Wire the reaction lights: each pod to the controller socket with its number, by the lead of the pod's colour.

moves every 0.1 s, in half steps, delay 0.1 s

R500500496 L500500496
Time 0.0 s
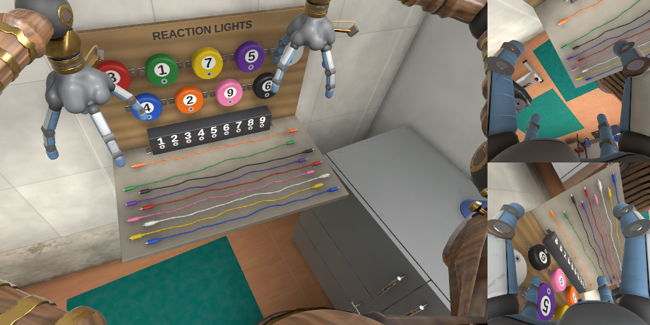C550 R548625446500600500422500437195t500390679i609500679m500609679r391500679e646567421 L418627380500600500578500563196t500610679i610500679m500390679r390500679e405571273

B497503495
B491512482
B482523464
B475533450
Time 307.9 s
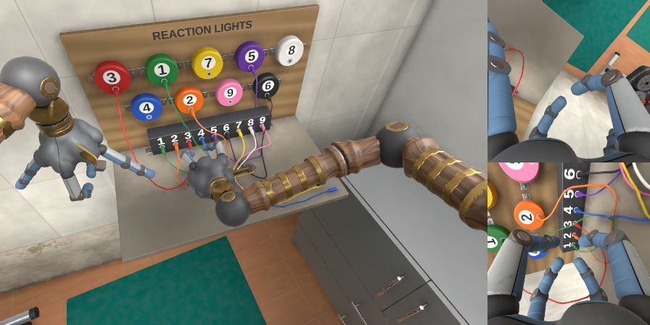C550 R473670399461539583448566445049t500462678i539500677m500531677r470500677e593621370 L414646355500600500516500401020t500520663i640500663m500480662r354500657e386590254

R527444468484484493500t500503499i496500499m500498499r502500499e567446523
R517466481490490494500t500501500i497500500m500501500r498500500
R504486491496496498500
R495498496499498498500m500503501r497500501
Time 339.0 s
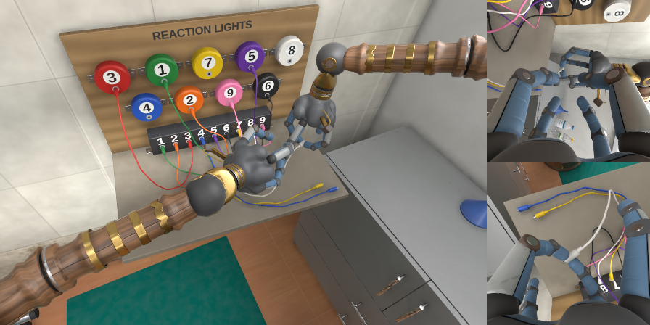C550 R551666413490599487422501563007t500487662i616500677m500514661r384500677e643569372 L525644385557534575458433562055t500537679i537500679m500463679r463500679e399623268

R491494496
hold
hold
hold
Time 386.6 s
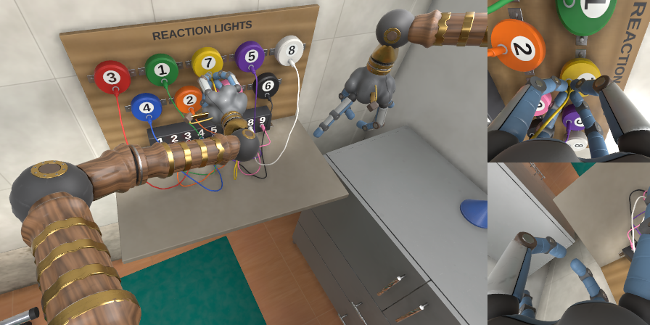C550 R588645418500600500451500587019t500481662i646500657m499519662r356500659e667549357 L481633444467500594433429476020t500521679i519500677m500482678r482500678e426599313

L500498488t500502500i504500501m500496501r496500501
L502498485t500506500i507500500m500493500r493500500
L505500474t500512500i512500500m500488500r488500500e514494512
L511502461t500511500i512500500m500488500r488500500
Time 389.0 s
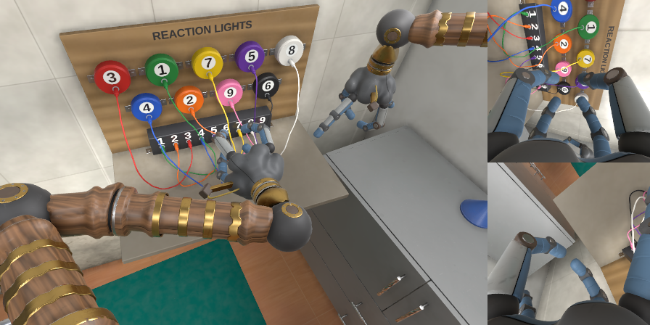C550 R588645417500600500450500587019t500481662i646500657m499519662r356500659e667549356 L500628375468524592427432493055t500537679i537500678m500463679r463500679e416601303

hold
hold
hold
hold
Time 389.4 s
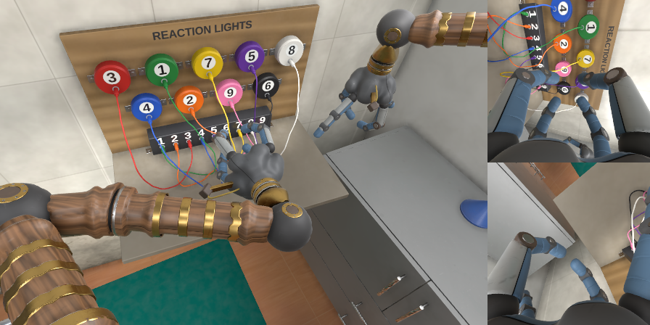C550 R588645417500600500450500587019t500481662i646500657m499519662r356500659e667549356 L500628375468524592427432493055t500537679i537500678m500463679r463500679e416601303

done
